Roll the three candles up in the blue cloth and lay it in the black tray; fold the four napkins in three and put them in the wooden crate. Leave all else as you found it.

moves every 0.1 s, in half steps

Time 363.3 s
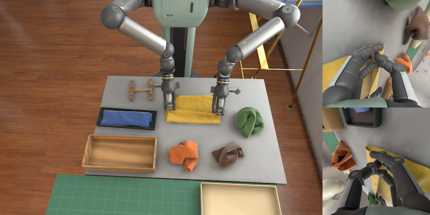C558 R502764418504574433505567574000t500503642i523497644m500515650r477499644e441662471 L563766411488574434496433426000t500501643i523504643m500488650r477503644e636675481

R498498504t500491503i500508503m500488497r500506503 Lt500506502i500491503m500508497r500492503
Rt500488503i500508502m500492496r500507502 L498498504t500509502i500491502m500505496r500490502
R498496504500498500500i500503501m500491496r500502501 Lt500506502i500497501m500506496r500496501
R498496504t500491501i500505500m500496496r500505500 L498498504t500508501i500495500m500502496r500495500
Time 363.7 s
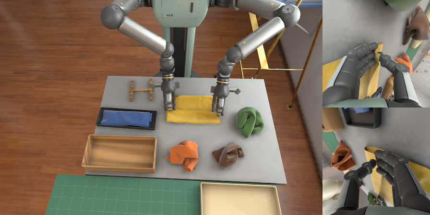C558 R502764419505574433504567574000t500490646i523506647m500508647r477506647e441661471 L563766412488574434496433426000t500509645i523494647m500492647r477492647e636675481

Rt500495500i500501500m500496497r500501500 L498498504500502500500t500505501i500498500m500502498r500499500
R498498504t500494499i500504500m500502498r500505500 Lt500507500i500495500m500496499r500496500
Ri500507500m500508501r500507500 Li500493500m500491501r500493500
Rt500494499i500510500m500513502r500510500 Lt500507499i500490500m500488502r500490500
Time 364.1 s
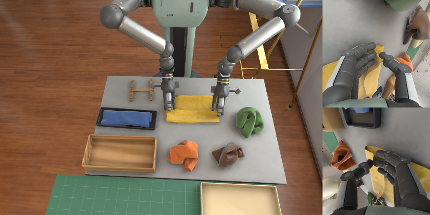C558 R501764419505574433504567574006t500484645i523510647m500507645r477510647e441661471 L563766412487574434495433426008t500516646i523489646m500490645r477489647e636675481

Ri500509500m500511502r500509500 Lt500505499
hold
hold
Rm500502500
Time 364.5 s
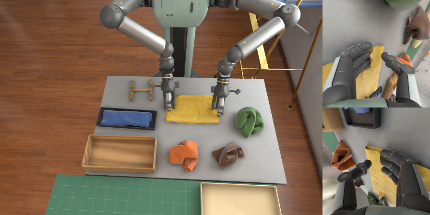C558 R501764419505574433504567574021t500480645i523519647m500518647r477519647e441661471 L563766412487574434495433426021t500521645i523481647m500482647r477481647e636675481

Rt500499500i500501500m500502500r500501500 L498498504i500499500m500499500r500499500
R498496508502500500500 L501496510502500500500
R499494514504500500500t500498500i500502500m500502500r500502500 L501494518t500502500i500498500m500498500r500498500
R499490520506500500500t500498500m500502500 L502490528504500500500i500498500m500498500
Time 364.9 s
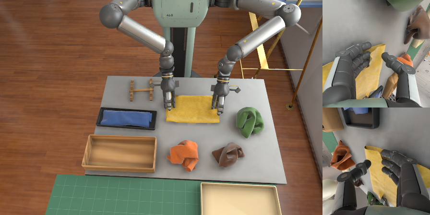C558 R501763420505575434504566575023t500479645i523520647m500520647r477520647e440660472 L563765414487575435495434425023t500521645i523481647m500481647r477480647e637675482

R499488524506500500500 L504490534506498500500
R500486528508500500500t500497500i500503500m500503500r500503500 L502488540508498500500t500503500i500497500m500497500r500498500
R498488532510500499500m500502500 L503486544510500499500t500502500
R498484536510500499500 L503482546510500499500
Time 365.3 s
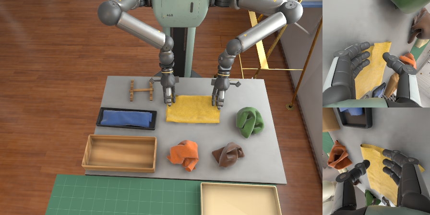C558 R501761427505579439504561579029t500476645i523523647m500523647r477523647e439658473 L564763423488579440496439421029t500524645i523477647m500478647r477478647e639673484

R498482536510502499500 L503482546510500499500
R500482536510500499500 L503480544512500499500
R500484536512500499500 L502480542512500499500e498476506
R498484538512500499500 L503480544512500499500
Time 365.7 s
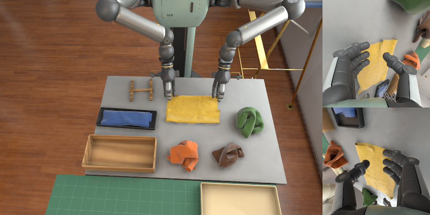C558 R502757435506584446505554584030t500476645i523523647m500523647r477523647e438654475 L565759432488584447495446416030t500524645i523477647m500477647r477477647e640669487

R498484538510500499500 L503482546510500497500
R500486540508500500500e500482508 L501486546510500499500
R501490544508500500500 L501490544508500500500
R500496542506500500500 L500496542506500500500
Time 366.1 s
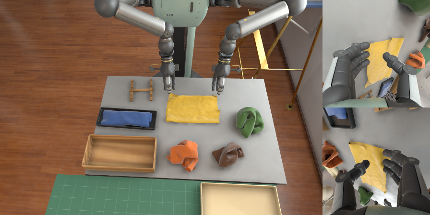C558 R502755444506587451505549587030t500475645i523523647m500523647r477523647e437650477 L566757442488587452495451413030t500524645i523477647m500477647r477477647e641666489

R500498538504500500500 L500498538504500500500
R500498530 L500498530
R501498522502500500500 L499498524502500500500
R501500514
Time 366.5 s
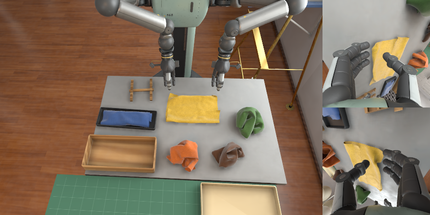C558 R502755449506588453505547588030t500475645i523523647m500523647r477523647e438649477 L566757448488588454495453412030t500524645i523477647m500477647r477477647e642666490

hold
L498498502
hold
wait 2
R500502500502502502500 L496502500504500498500t500501500m500499500r500499500
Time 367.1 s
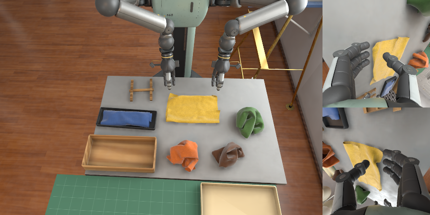C558 R502755449506588453505547588030t500475645i523523647m500523647r477523647e438649477 L566757448488588454495453412030t500524645i523477647m500477647r477477647e642666490

R500506498504502502500t500499500i500501500m500501500r500501500 L494504496508498498500t500502500i500499500r500498500
R502508498506502502500 L492508492514498495500i500498500m500498500
R502512498508502504500t500498500m500502500r500501500 L491510490518498495500m500499500
R504514496510502503500i500501500r500501500 L489512489520498493500t500503500i500497500m500497500r500497500e464486470
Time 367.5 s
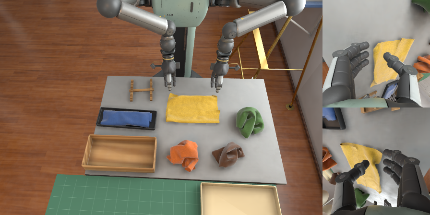C558 R503757449504590456505543590031t500475645i523524647m500524647r477524647e440651476 L565758447491592461495460408032t500526645i523476647m500476647r477476647e638664486

R506516496510502503500r500501500 L489514487522498493500t500501500i500499500m500499500r500499500e460486468
R506516496510502503500t500498500i500502500m500502500r500502500 L487514487522498493500t500503500i500497500m500497500r500497500
R504518496510502505500 L487514489522498493500t500501500i500499500m500499500r500499500
R504518494512502503500 L489516489522498495500t500503500i500497500m500497500r500497500
